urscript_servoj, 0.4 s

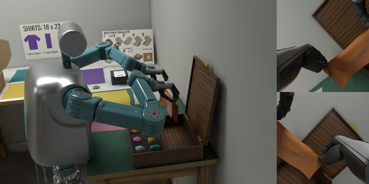R joints 83 36 -69 128 22 -107 80, 540 -152 209, 41 -8 -91, 89 -19 42, 0, tips 15 42 123, 20 54 125, 4 54 124. L joints 104 29 -92 113 34 -73 82, 581 36 209, 40 -9 -91, -89 19 -41, 0, tips 16 -43 122, 21 -55 125, 5 -51 123. Torso joints 268. Base. Camera -109 -1435 899, 32 86 -41, 93 -37 -5
servoj([1.4454, 0.6289, -1.1980, 2.2276, 0.3759, -1.8695, 1.3910]) # right
rq_move(255) # right
set_thumb([0.015, 0.042, 0.123]) # right
set_index([0.020, 0.054, 0.125]) # right
set_middle([0.004, 0.054, 0.124]) # right
servoj([1.8219, 0.5063, -1.6144, 1.9705, 0.5902, -1.2717, 1.4395]) # left
rq_move(255) # left
set_thumb([0.016, -0.043, 0.122]) # left
set_index([0.021, -0.055, 0.125]) # left
set_middle([0.005, -0.051, 0.123]) # left
set_torso([0.268])
set_base([0.000, 0.000, 0.0000])

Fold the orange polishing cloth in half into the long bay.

servoj([1.3944, 0.8748, -1.1277, 2.3388, 0.4390, -1.7501, 1.3535]) # right
set_thumb([0.017, 0.057, 0.117]) # right
set_index([0.020, 0.043, 0.120]) # right
set_middle([0.004, 0.051, 0.123]) # right
servoj([1.8288, 0.2941, -1.6202, 1.8735, 0.5794, -1.3629, 1.5137]) # left
set_thumb([0.017, -0.056, 0.117]) # left
set_index([0.020, -0.044, 0.121]) # left
set_middle([0.005, -0.048, 0.122]) # left
